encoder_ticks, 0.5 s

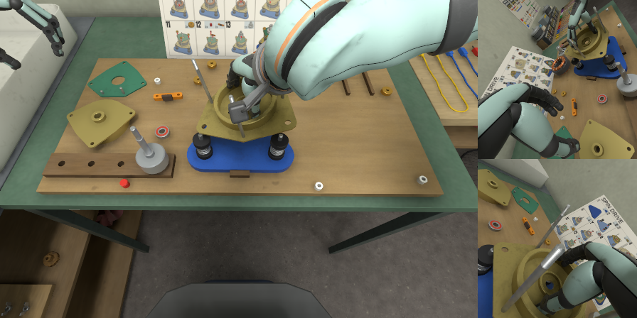R joints 131 54 -102 125 81 -64 105, 483 -10 942, 7 2 -100, 90 44 7, 71, tips 10 5 107, 20 89 104, 6 89 106. L joints 122 101 -94 107 147 -71 -9, 499 298 1025, 0 -1 -100, -57 82 0, 45, tips 13 -10 104, 20 -68 105, 6 -68 105. Torso joints 148. Base. Head 0 46. Camera 203 1 1239, 49 0 -87, 0 -100 0
3543,2659,883,3470,2973,1324,3239,71,10,5,107,20,89,104,6,89,106,3435,3196,973,3267,3724,1240,1942,45,13,-10,104,20,-68,105,6,-68,105,148,0,0,2048,2048,2569

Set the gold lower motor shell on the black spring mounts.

3524,2669,896,3464,2961,1365,3170,81,17,-38,87,24,107,94,3,120,90,3435,3197,973,3267,3724,1240,1941,45,13,-10,104,20,-69,106,6,-68,105,148,0,0,2048,2048,2569
